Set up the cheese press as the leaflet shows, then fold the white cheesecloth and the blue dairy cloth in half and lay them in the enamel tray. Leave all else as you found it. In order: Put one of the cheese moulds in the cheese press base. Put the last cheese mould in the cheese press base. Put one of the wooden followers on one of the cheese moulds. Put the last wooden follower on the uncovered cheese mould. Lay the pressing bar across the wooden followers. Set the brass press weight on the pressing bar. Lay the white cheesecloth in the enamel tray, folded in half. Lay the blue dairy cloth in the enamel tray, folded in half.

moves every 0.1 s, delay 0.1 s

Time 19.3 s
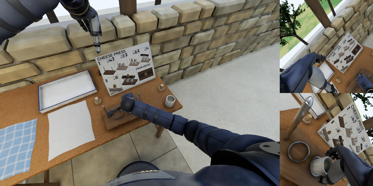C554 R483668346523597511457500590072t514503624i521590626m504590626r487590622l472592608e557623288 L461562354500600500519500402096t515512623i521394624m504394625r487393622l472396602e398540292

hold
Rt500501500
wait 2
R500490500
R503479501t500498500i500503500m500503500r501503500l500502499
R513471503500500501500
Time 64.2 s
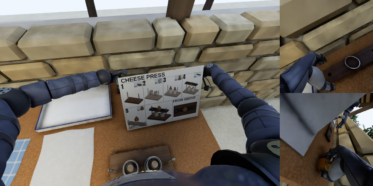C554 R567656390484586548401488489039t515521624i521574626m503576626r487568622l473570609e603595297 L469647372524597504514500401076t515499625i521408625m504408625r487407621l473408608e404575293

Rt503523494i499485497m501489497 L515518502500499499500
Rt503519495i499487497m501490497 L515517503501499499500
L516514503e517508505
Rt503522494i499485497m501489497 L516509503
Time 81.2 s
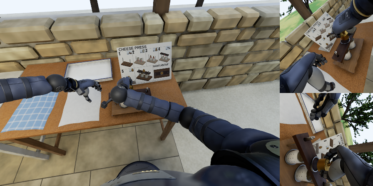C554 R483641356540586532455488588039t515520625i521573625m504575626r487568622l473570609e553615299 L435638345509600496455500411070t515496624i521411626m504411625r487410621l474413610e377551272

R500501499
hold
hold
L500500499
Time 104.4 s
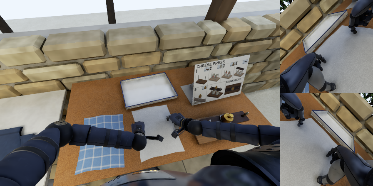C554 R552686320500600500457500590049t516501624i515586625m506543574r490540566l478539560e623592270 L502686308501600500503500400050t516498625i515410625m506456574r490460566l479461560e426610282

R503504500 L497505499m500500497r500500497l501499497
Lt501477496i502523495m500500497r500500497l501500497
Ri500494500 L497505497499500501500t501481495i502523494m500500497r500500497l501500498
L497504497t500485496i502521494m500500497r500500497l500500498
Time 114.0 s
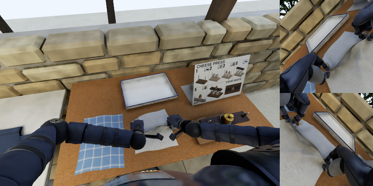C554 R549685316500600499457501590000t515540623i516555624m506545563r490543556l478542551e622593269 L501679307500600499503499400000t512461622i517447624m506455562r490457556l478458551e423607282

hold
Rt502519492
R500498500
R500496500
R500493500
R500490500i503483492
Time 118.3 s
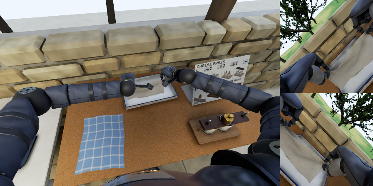C554 R536638378494597525457474586000t515540623i517555624m506545563r490543556l478542551e613586293 L486638365493596526502526404000t512461622i517447624m506455562r490457556l478458551e416580297

R488504551508499502500 L488504549507499502500e516501505
R488504551508499502500 L489504550508499501500e519502505
R488504551508499502500 L489504550508499501500e523503505
R489505548507500502500 L489505546507500502500e526504505
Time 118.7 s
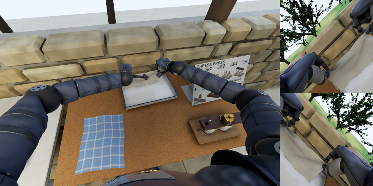C554 R531639398491594534457465583000t515540623i517555624m506545563r490543556l478542551e600590303 L481639385491593535503535406000t512461622i517447624m506455562r490457556l478458551e423580300

R490506543507500501500 L490506541507500502500e529505504
R493514528505500501500 L494513527505499501500
R498521512503500501500 L498521512503499500500
R502526498 L502526498502500500500e514522492
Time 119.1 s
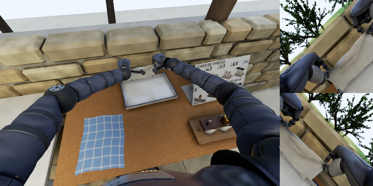C554 R526644417488590542457457579000t515540623i517555624m506545563r490543556l478542551e585591311 L477643403488590543503543410000t512461622i517447624m506455562r490457556l478458551e435582301

R504527490 L504527489
R504527482499500499500 L505526482499500500500
R505525477498500499500 L506525477498500499500e495520489
R507524475498500499500 L506525474498500499500
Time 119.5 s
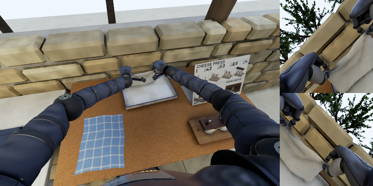C554 R528655412489590542457457579000t515540623i517555624m506545563r490543556l478542551e583597308 L479655398488590542503543410000t512461622i517447624m506455562r490457556l478458551e439590298

R507524474498500499500 L506524474498500499500
R507524474498500500500 L507523475498500499500
R507524475497500500500 L507525475497500500500
R507524475497500499500 L507524475497500500500
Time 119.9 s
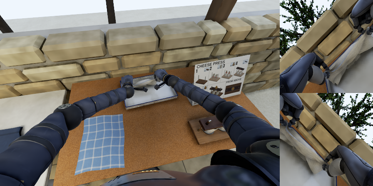C554 R531665402489591540457460581000t515540623i517555624m506545563r490543556l478542551e587605300 L481664389490591540503540409000t512461622i517447624m506455562r490457556l478458551e436598293

R507523475497500499500 L507523475497500499500
R506522476 L506523476497500499500
R505520479498500500500 L505521479
R504516483498500499500 L504516484498500500500
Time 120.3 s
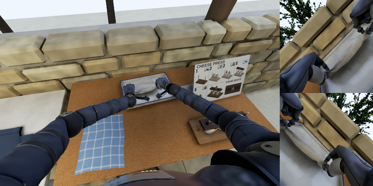C554 R534676390490593536456464582000t515540623i517555624m506545563r490543556l478542551e590610292 L485676376490593536504536407000t512461622i517447624m506455562r490457556l478458551e436604288

R503511489498500499500 L503511488e500503498
R502509492 L502509491498500499500
R502508493499500500500 L501507493
R501504495499500500500 L501504496
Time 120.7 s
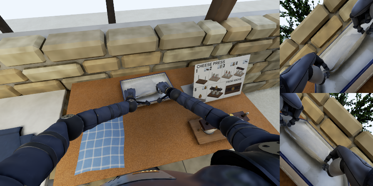C554 R535681384491594533456466583000t515540623i517555624m506545563r490543556l478542551e591613288 L486681371491594533504534406000t512461622i517447624m506455562r490457556l478458551e436606286

hold
R500500500 L500500500
hold
hold
L500500500
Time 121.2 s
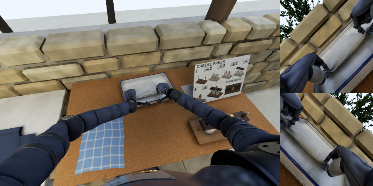C554 R536682384491594533456467583000t515540623i517555624m506545563r490543556l478542551e592613287 L486682370491594533504534406000t512461622i517447624m506455562r490457556l478458551e436607286

Rt502513495i502488495m500500502r500500501l500500501 Lt504487495i502513494m500500502r500500501l500500501
Rt500499499i500501499m500500504r500500504l501499503 Lt503501500i500498499m500501507r500501504l501503503
Rt500487501i499512501m500499509r500499506l501498507 Lt503512502i499486501m500503508r500502508l501502507
Rt499484502i498515502m500499505r500498508l500499504 Lt503515502i499484501m500501508r500501505l501502507
Lt501513502i498486502
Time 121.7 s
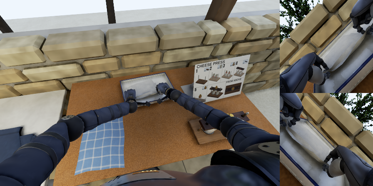C554 R536682384491594533456467583000t515537623i517558624m506544568r490542560l479540555e592613287 L486682371491594533504533406000t514464623i516443624m507457569r490459560l479461554e436607286

Ri499505501m500500502r500499503l500500502 Li499495501m500499503r500500502
Rt500496500 Lt500503500l500500501
Rt500496500r500500501
Rt501496500m500500502l500500501 Lt500502500r500500502
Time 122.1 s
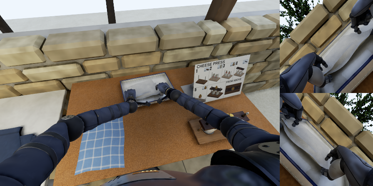C554 R536682384491594533456467583015t515527624i515570626m506543571r490541565l478540558e592613287 L486682371491594533504534406016t515475624i515430626m507457573r490459563l479461559e436607286

Rt501496500m500500502
Rt501495500
Rl501499501 Lt500502500
Rt500496501
hold
Lt500502501
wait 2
Rt500497501 L500502501
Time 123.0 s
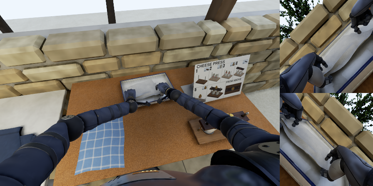C554 R536682384491594533456467583018t515524624i515570626m506543574r490541566l479539560e592613288 L486682371491594533504533406017t515476625i515430626m507457574r490459566l479461559e436607286

hold
L500502500t500501500
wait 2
R501499496 L501499496
R502496492 L502496492
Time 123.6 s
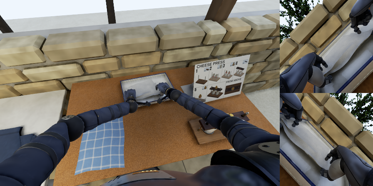C554 R536681384491594533456467583018t515524625i515570626m506543574r490541566l479539560e592613288 L486682370491594533504533406017t515475624i515430626m507457574r490459566l479461559e436607286

R502490493 L502489493
R499482493t500498500i500503500 L500482494t500503500i500497500
R490474487499500500500t500491499i500511499 L490475489499501500500t500511500i500488500
R480471479497501499500t500483499i500519499 L480472482497501499500t500519500i500481500e459487499
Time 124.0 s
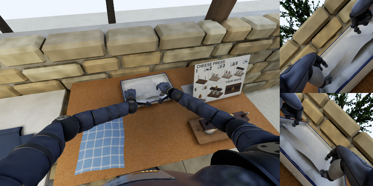C554 R535676380491594532456467584022t515520625i515572626m506543574r490541566l479539560e596612284 L486676367491594533504533406021t515478625i515428626m507457574r490459566l479461559e431607285

R472477471496502499500t500482500i500518500e503501493 L471477475495502499500t500519500i500482500e453486494
R466485467495502499500t500488500e496507493 L466485470495502499500i500489499e452489488
R464494464495502499500e489513491 L464493467495502499500e454491483
R465498464495502499500e485515489 L463498467495502499500t500501500e457490479
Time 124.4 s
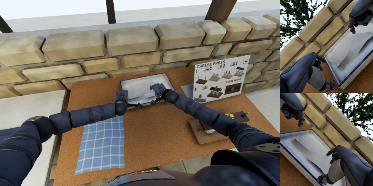C554 R523667367493596526458473587051t515502625i515591626m506543574r490541566l479539560e597613281 L474667355493596527502527404051t515498625i515409626m507457574r490459566l479461559e412602282

R466500462495501499500 L464500465494502499500e459490476
R466500460495501499500 L465501463494502499500e461489474
R466500458495502499500 L465500462495502499500e463487473
R466500458495502499500 L465500461495502499500e465485471
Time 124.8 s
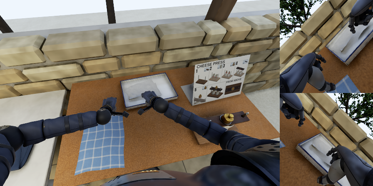C554 R510667351495598520459479589052t515501624i515592626m506543574r490541566l479539560e590620276 L460667341495598521499521402051t515499625i515408625m507457574r490459566l479461559e394597272

R467500459495502499500 L465500461495502499500e467484469
R467500459495502499500 L465501462495502499500e470482468
R467502459495502499500 L466502463494502499500
R466503460495502499500 L466504463494502499500
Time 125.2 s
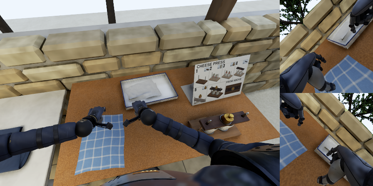C554 R495667333497599513462487592052t515501624i515592626m506543574r490541566l479539560e579627269 L444667324497599514497514401051t515499625i515408625m507457574r490459566l479461559e379590258

R467508460495501499500 L466508463495502499500
R468512461495501499500 L466513464495502499500
R469517462495502499500e471507483 L468517465495502499500
R471521464495502499500e473505484 L470520468495502499500
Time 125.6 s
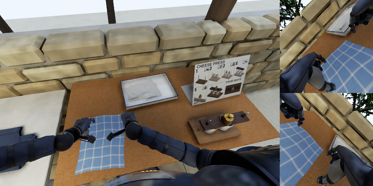C554 R480670315498600506464494593052t515501624i515592626m506543574r490541566l479539560e566632261 L429671307499600506494506400051t515499625i515408625m507457574r490459566l479461559e369582242

R476522471496501499500e478504486 L476522474496501500500
R483522479497501499500e483503489 L482522481497501500500
R491519488e491501493 L491518490
R497514495 L497513497
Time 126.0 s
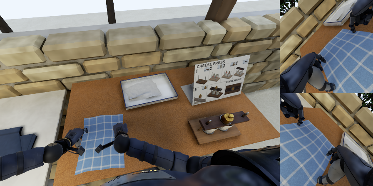C554 R470680301501600500467501594052t515501624i515592626m506543574r490541566l479539560e556634255 L418680295500600500492500400051t515499625i515408625m507457574r490459566l479461559e367579234

R500508500 L500508500
hold
R500500500
hold
hold
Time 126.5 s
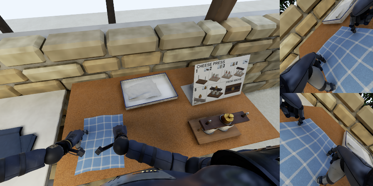C554 R469684300500600499467501594052t515501624i515592626m506543574r490541566l479539560e555634254 L417684294500600499491499400051t515499625i515408625m507457574r490459566l479461559e367581234

hold
hold
L501499500
hold
hold
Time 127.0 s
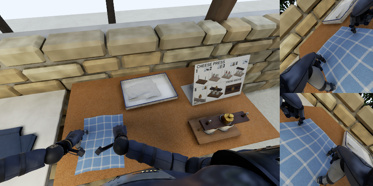C554 R469684300500600499467501594052t515501624i515592626m506543574r490541566l479539560e555634254 L417684294500600499491499400051t515499625i515408625m507457574r490459566l479461559e367581234

hold
R501491501t500508500i500493500
R503482505t500512500i500489500
R510478517t500511500i500489500
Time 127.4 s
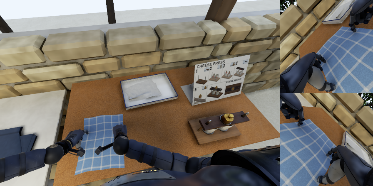C554 R469682300500600499467501594049t515503625i515590626m506543574r490541566l479539560e555634254 L418684294500600500491500400051t515499625i515408625m507457574r490459566l479461559e367581234

R518478528501499500500t500510500i500489500
R523480536502498501500t500510500i500488500 L500500500
R525483539t500509500i500487500e522494525
R526488541501498500500t500509500i500487500
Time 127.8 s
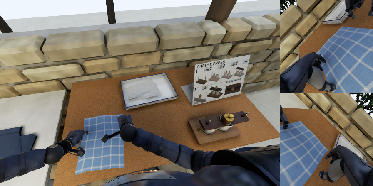C554 R477672313500600501465499594025t515518625i515573626m506543574r490541566l479539560e561633260 L417684294500600500491500400051t515499625i515408625m507457574r490459566l479461559e367581234

R526493542501498500500t500510500i500493500
R526497542502498500500t500511500i500494500
R526500542t500503499i501494499
R527501541501499500500t501509497i502487496m500500498r500500498l500501498
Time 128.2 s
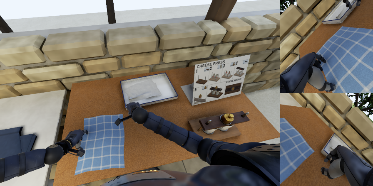C554 R487669330500600503463497593009t515529625i515563626m506543574r490541566l479539560e570629271 L417683294500600499491499400051t515499625i515408625m507457574r490459566l479461559e367581234

R527500541501498501500t500502499i500497499m500500501r500499500l500501500
R527500542502498501500t501510498i501493498m500500499r500500498l500500499
R527500542t501515495i502489495m500500497r500500497l500500497e515485521
R526500542502498500500t499498502i499506502m500500501r500500501l500500501
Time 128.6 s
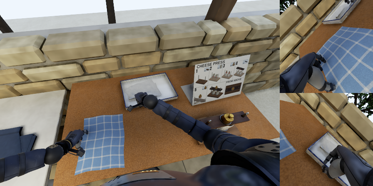C554 R500670350499600505460495592000t516538622i517552623m506543573r490540565l479539559e577624279 L417683294500600500491500400051t515499625i515408625m507457574r490459566l479461559e367581234

R526499542
R527500542502499501500r500500502l500500502
R527500542502498501500t500498500
R527500541i500501500
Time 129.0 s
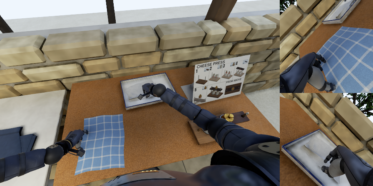C554 R511670367498600507458493591003t515534625i516559626m506543574r490540566l479539560e581618288 L417684294500600500491500400051t515499625i515408625m507457574r490459566l479461559e367581234

R526502541501499500500
R525508540502498500500
R523513537502498500500
R518517529
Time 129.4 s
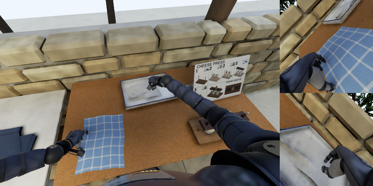C554 R523672388498600509455491589003t515534624i516560626m506543575r490540566l479539559e581611297 L417684294500600500491500400051t515499625i515408625m507457574r490459566l479461559e367581234

R513519520501499500500
R507517510
R503512503501500500500
R500507500
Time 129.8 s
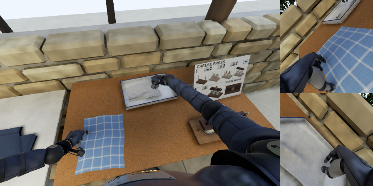C554 R528680395497600510454490588003t515534624i516560626m506543575r490540566l479539559e576608302 L417684294500600499491499400051t515499625i515408625m507457574r490459566l479461559e367581234

hold
hold
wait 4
R501500499
hold
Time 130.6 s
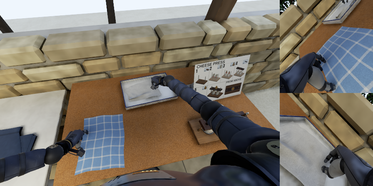C554 R528681396497599510454490588003t515534624i516560626m506543575r490540566l479539559e574609302 L417684294500600499491499400051t515499625i515408625m507457574r490459566l479461559e367581234

hold
R500500500
hold
R500501500
R500505500
R500509500
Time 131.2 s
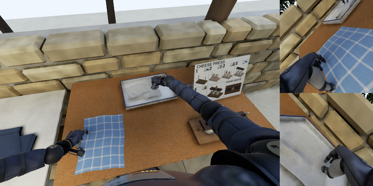C554 R529681395497599510454490588003t515534624i516560626m506543575r490540566l479539559e575609302 L417684294500600499491499400051t515499625i515408625m507457574r490459566l479461559e367581234

R500508500
R499506500
R500507499
R500508499t501498501
